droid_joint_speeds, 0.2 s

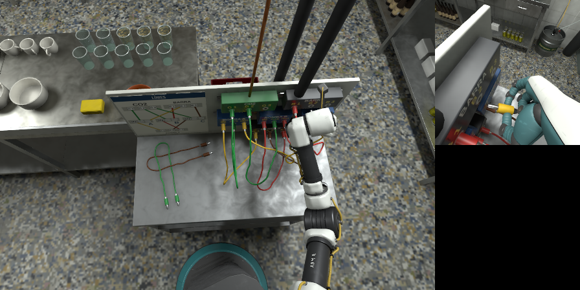R joints 34 43 88 11 -107 107, 490 -576 1124, 47 7 -88, -34 -91 -26, 3, tips 17 34 106, 22 58 109, 6 46 62, -11 44 55, -23 42 51. Torso joints 444. Base. Camera 236 -88 2003, 33 -14 -93, -41 -91 -1

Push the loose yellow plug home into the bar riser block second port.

[0.36, -0.31, -0.41, -0.51, -0.15, 0.07, 1.00, 0.000, 0.000, 0.000, 0.000, 0.000, 0.000, 0.000, 0.000, 0.000, 0.000, 0.000, 0.000, 0.000, 0.000, 0.000, 0.000, 0.000, 0.000, 0.00]
